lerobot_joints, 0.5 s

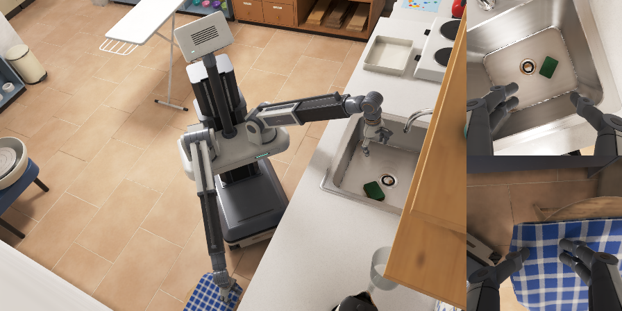R joints 9 70 260 0 -70 36, 684 -272 473, 0 0 -100, 71 -70 0, 43, tips 0 -31 146, 12 30 147, -12 30 147. L joints 37 123 229 0 -113 73, 519 528 1059, 14 11 -98, 35 -94 -5, 76, tips 0 47 145, 12 -46 146, -12 -46 146. Torso joints 438. Camera 1329 -107 2336, -62 4 -78, 28 94 -17
{"right_j1.pos": 9.1, "right_j2.pos": 70.3, "right_j3.pos": 260.2, "right_j4.pos": -0.2, "right_j5.pos": -70.1, "right_j6.pos": 35.8, "right_grip.pos": 34, "right_thumb_x.pos": 0.0, "right_thumb_y.pos": -30.5, "right_thumb_z.pos": 145.7, "right_index_x.pos": 11.5, "right_index_y.pos": 30.0, "right_index_z.pos": 146.7, "right_middle_x.pos": -11.5, "right_middle_y.pos": 30.0, "right_middle_z.pos": 146.7, "left_j1.pos": 37.4, "left_j2.pos": 122.9, "left_j3.pos": 229.0, "left_j4.pos": -0.1, "left_j5.pos": -112.6, "left_j6.pos": 72.6, "left_grip.pos": 61, "left_thumb_x.pos": 0.0, "left_thumb_y.pos": 47.4, "left_thumb_z.pos": 145.2, "left_index_x.pos": 11.5, "left_index_y.pos": -46.1, "left_index_z.pos": 146.4, "left_middle_x.pos": -11.5, "left_middle_y.pos": -46.3, "left_middle_z.pos": 146.3, "t1.pos": 438.1}

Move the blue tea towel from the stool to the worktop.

{"right_j1.pos": 9.1, "right_j2.pos": 69.7, "right_j3.pos": 262.3, "right_j4.pos": -0.2, "right_j5.pos": -69.5, "right_j6.pos": 35.8, "right_grip.pos": 35, "right_thumb_x.pos": 0.0, "right_thumb_y.pos": -30.9, "right_thumb_z.pos": 145.7, "right_index_x.pos": 11.5, "right_index_y.pos": 30.3, "right_index_z.pos": 146.7, "right_middle_x.pos": -11.5, "right_middle_y.pos": 30.3, "right_middle_z.pos": 146.7, "left_j1.pos": 37.3, "left_j2.pos": 122.8, "left_j3.pos": 229.0, "left_j4.pos": -0.1, "left_j5.pos": -112.6, "left_j6.pos": 72.6, "left_grip.pos": 61, "left_thumb_x.pos": 0.0, "left_thumb_y.pos": 47.2, "left_thumb_z.pos": 145.3, "left_index_x.pos": 11.5, "left_index_y.pos": -46.3, "left_index_z.pos": 146.4, "left_middle_x.pos": -11.5, "left_middle_y.pos": -45.9, "left_middle_z.pos": 146.3, "t1.pos": 438.0}
